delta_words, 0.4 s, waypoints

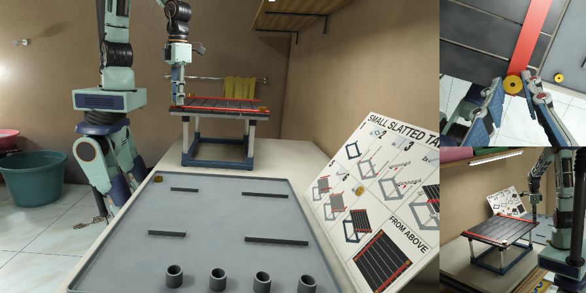R -143 114 957, 0 100 0, 51 0 -86, 26. Base. Camera 362, 1 28 96, 100 -5 0

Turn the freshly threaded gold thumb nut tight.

R down 1 cw 50 close 8 B500500500
